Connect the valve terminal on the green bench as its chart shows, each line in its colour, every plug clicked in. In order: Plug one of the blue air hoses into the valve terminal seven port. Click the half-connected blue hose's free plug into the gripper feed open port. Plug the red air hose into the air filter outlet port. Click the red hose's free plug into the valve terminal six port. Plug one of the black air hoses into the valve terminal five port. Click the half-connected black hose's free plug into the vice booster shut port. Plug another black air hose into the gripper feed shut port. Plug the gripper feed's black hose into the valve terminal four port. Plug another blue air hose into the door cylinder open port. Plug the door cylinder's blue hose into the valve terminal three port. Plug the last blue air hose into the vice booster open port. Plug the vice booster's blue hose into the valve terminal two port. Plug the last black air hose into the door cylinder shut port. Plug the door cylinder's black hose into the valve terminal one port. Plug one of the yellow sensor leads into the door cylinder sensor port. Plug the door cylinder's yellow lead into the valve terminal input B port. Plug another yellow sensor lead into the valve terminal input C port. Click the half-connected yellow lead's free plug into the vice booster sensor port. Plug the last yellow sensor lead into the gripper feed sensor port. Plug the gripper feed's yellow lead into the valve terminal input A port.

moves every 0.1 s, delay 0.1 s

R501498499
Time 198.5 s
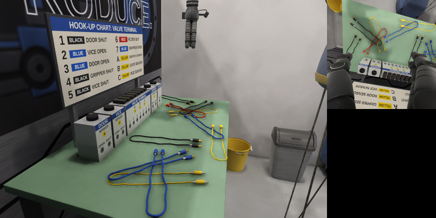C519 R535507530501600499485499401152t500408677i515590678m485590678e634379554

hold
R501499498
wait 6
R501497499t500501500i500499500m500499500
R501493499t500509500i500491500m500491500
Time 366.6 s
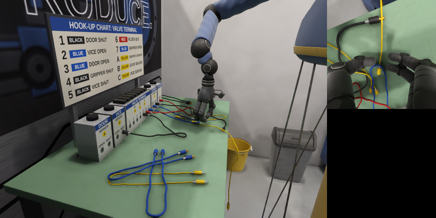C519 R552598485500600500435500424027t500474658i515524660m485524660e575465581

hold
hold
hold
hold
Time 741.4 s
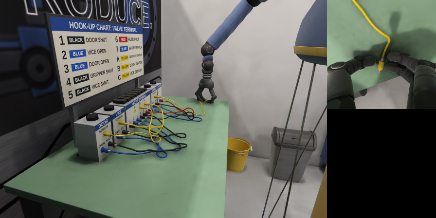C519 R574608590502600502434500575027t500474658i515524659m485524660e641438602

hold
Rt500503501i500497501m500496500
R502500500t500504501i500496501m500495500
R502499500
R502499500t500503500i500496501m500495500
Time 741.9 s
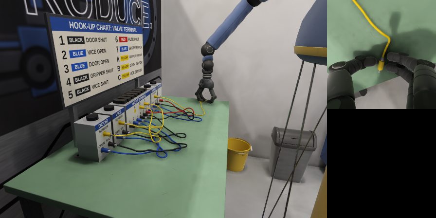C519 R574608590502600502434500575021t500477658i515521659m485520660e641438602

R502499500t500503500i500496501m500495500
Rt500503500i500496501m500495500
Rt500503500i500496500m500495500
Rt500504500i500496500m500495500
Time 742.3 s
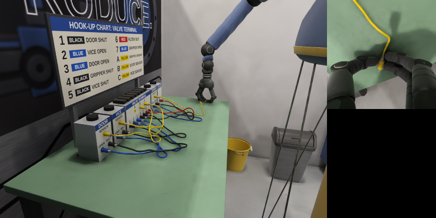C519 R574608590502600502434500575013t500481658i515517660m485515660e641437602

Ri500496500m500495500
Rt500499501i500496501m500499500
Rt500503498i500497499m500496498
Rt500512493i500491495m500489494
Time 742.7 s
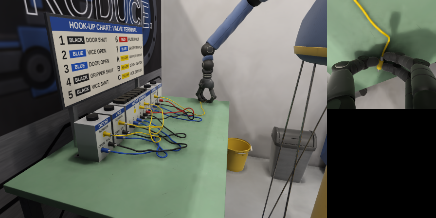C519 R574608590502600502434500575008t500482659i515514660m485512661e641437602

Rt500520487i500485491m500483490
Rt500521487i500483491m500482489
hold
Rt500519489i500485492m500483490
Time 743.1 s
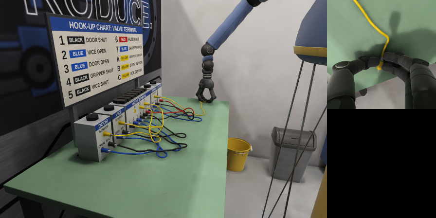C519 R574609590502600502434500575004t500485657i515512659m485511660e641437602

R501498499t500516491i500487493m500485492
R501494499t500514492i500488494m500486493
R501489499t500515492
R501479499
R501470499e518493501
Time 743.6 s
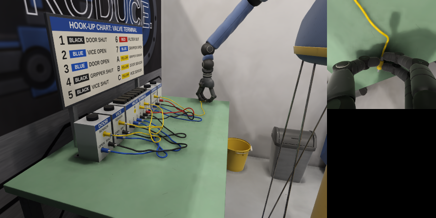C519 R574607590502600502434500575004t500485658i515512660m485511660e643437602

R501467498e519494500
R501472499t500517490i500485492m500484491e515497500
R501483499t500519488i500484491m500482489e506499500
Rt500521486i500482490m500480488
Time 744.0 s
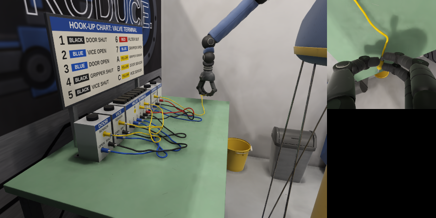C519 R574596590502600502434500575004t500485658i515512660m485511661e651433601

Rt500520487i500483490m500481489
Rt500517490i500486492m500484491
R501498499t500515491i500487493m500485492
hold
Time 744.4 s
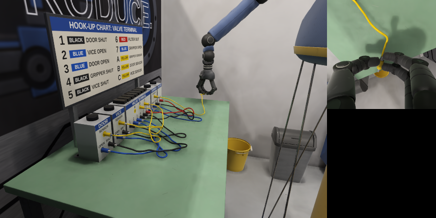C519 R574594591502600502434500575004t500485658i515512660m485511661e652433601

hold
hold
hold
hold
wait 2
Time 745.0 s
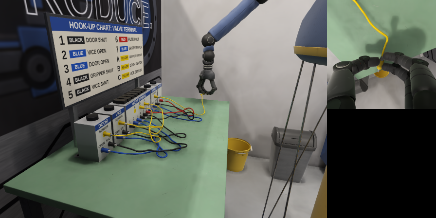C519 R574594591502600502434500575004t500485658i515512660m485511661e652433601

hold
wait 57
R500491495499498500500
R498482491498496501500
R496472486496494503500
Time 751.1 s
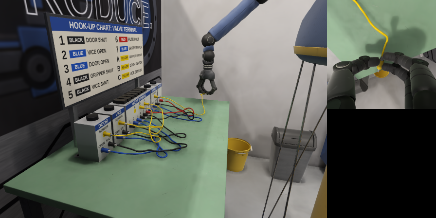C519 R574593590502600502433500574004t500485658i515512660m485511661e652433601

R496466483494491505500
R494456478492487506500t500517490i500486492m500484491
R492449475490484506500t500518488i500484491m500482489
R489446471489482506500t500520487i500483490m500481489e524494495
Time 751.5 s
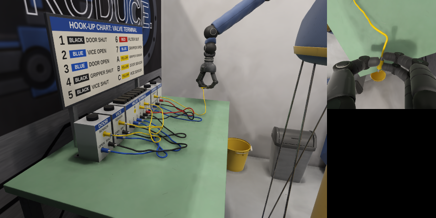C519 R571579583496600494424501564004t500485658i515512660m485511661e663428600

R487445468488481506500t500521486i500482490m500480488e520496496
R484445465490480506500e515499498
R482447463493479507500e508500499
R480451459495479508500
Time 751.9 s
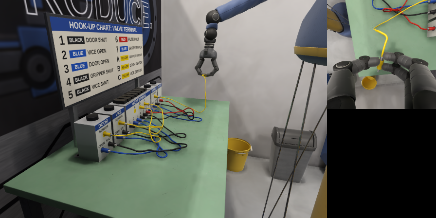C519 R566556570490597478409500541003t500485658i515512660m485511661e673426598

R478452457495479509500
R476453456495478509500
R476456455495478509500
R474462451495479508500
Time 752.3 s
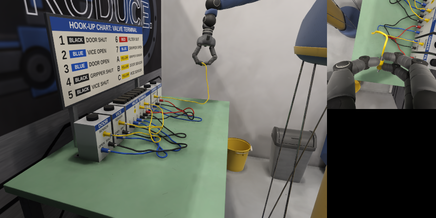C519 R558538555486595470402491516003t500485658i515512660m485511661e672426598

R471468448496479506500e463512507
R469478444501477505500e445515507
R467487442505475505500e432515507
R468496441508475505500
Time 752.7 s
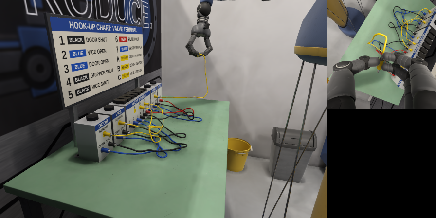C519 R545522532488592463404479481003t500485658i515511660m485510661e657430601

R468502442509476506500t500518489i500486492m500484490
R470507444508476506500t500516490i500488493m500485491
R469511446508476507500
R469516453507479505500t500518488i500486491m500483490
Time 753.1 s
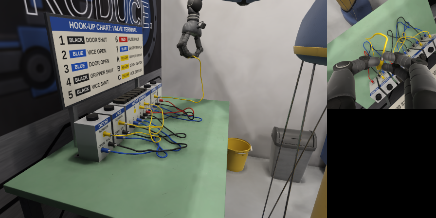C519 R531524509493595470419477446003t500485658i515511660m485510661e622437600

R468521459507481503500t500520487i500484491m500482489
R468526464508482501500t500522485i500483489m500480487e427511473
R467530468509482500500e428499469
R465533471510483500500e429496464
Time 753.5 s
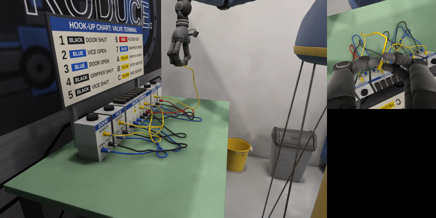C519 R517533492496598479440481422003t500485658i515511660m485510661e589443591

R464537473511482500500m500480488e432503460
R465540474511482501500e438509458
R465543476510483501500e441499455
R465545480509485501500e444491452
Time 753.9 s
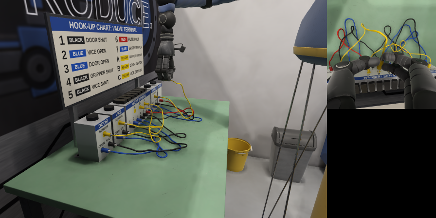C519 R501549481501600493463494407003t500485658i515511660m485510661e559444574

R466545486509487500500e449488451
R469547491508490500500e459499457
R474542497505493500500e473511468
R481539502503496500500
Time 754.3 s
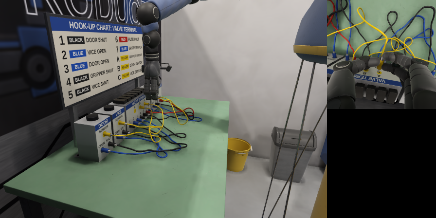C519 R486569475503600505482506402003t500485658i515511660m485510661e536440554

R484531505
R488526507
R488515506
R488506504
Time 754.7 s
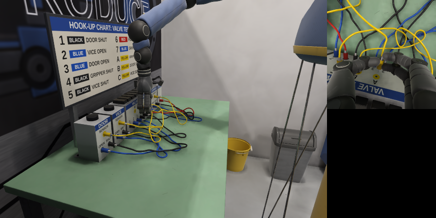C519 R478584477504600508486509401003t500485658i515511660m485510661e531447547

R493502502t500521486i500483490m500481488
Rt500518489i500486492m500483490
Rt500516490i500488493m500485491
R501498500500500501500
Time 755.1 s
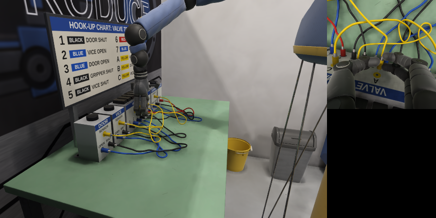C519 R475586478503600508486508401003t500485659i515511660m485510661e531449546

hold
R501498499
hold
hold
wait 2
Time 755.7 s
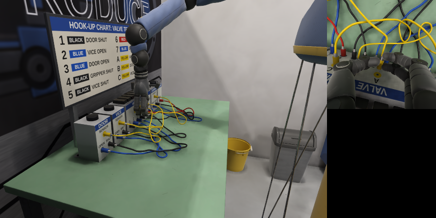C519 R475586478502600508486508401003t500485659i515511660m485510661e531449546

R502498499
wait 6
R501498499
hold
hold
hold
R499496499500500499500
R497494499500500497500
R496495499
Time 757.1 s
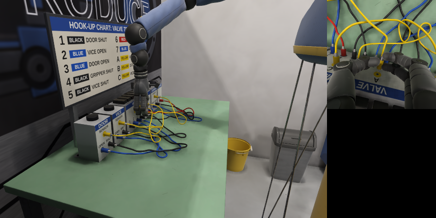C519 R474585478503600508486508401003t500485659i515511660m485510661e531449546

R498499500
R499501501
R498501501
R498500500
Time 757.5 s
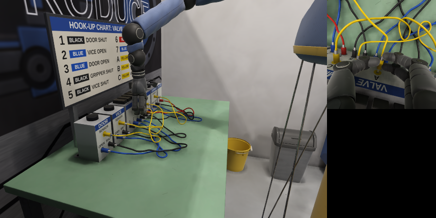C519 R473585478505600508486508401003t500485659i515511660m485510661e530449545

R498498500
R497498500
R496498500
Rt500518488i500486492m500483490
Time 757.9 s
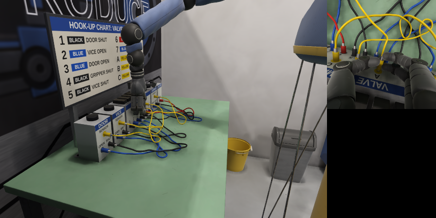C519 R471586479505600508486508401003t500485659i515511660m485510661e530449544

Rt500520487i500484491m500481489
Rt500522485i500483490m500480488
hold
R499498499
R497498500
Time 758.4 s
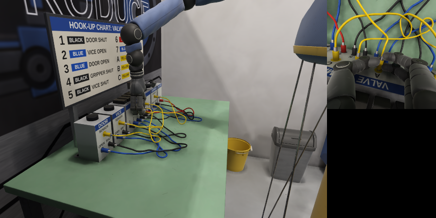C519 R471585479505600508486508401003t500485659i515511660m485510661e530449544

R494498501e496499495
R492498501
R491497501
R491497502
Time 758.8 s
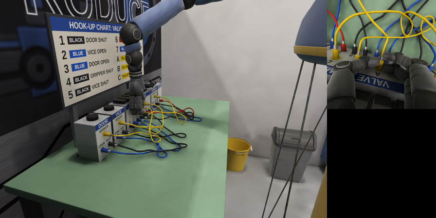C519 R470586480505600508486509401003t500485659i515511660m485510661e529448543

R492498501
hold
hold
R496497500
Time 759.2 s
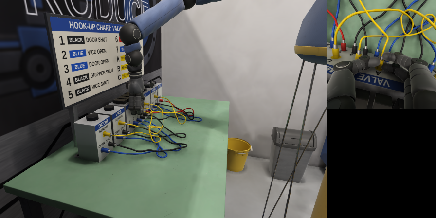C519 R469586480504600508485509401003t500485659i515511660m485510661e529448543

R500497499
R501497498
hold
hold
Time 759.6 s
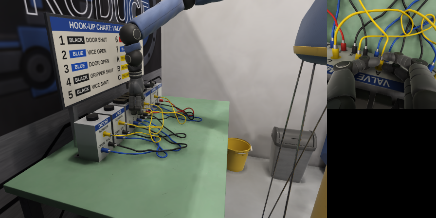C519 R469586480504600508485509401003t500485659i515511660m485510661e529448544

Rt500520487i500485491m500482489
Rt500508493i500496496m500495494
Rt500495499i500509500m500509498
Rt500489501i500513500m500513499
Rt500488502i500514501m500515500
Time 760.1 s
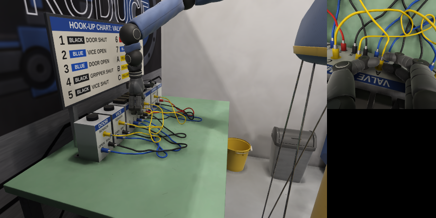C519 R469585480505600508485509401005t500484658i515513659m485512660e529448544

R500498499t500489502i500508501m500509501
Rt500493500i500503500m500503500
hold
Rt500498499i500499500
